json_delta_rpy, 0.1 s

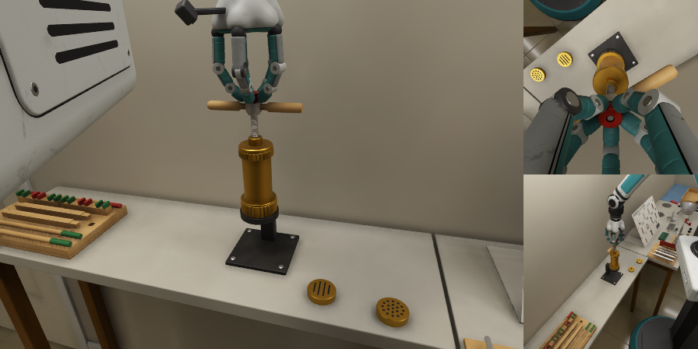R 477 -207 323, 0 0 -100, 92 -39 0, 19, tips 0 -18 147, 16 -6 146, 10 14 146, -10 14 147, -17 -5 147. Base. Camera -67 -163 433, 90 -9 -42, -12 -99 -5

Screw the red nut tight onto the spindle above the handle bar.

{"arm": {"rotation": {"roll": -0.1, "pitch": 0.0, "yaw": -10.6}, "grip": 0.03}}
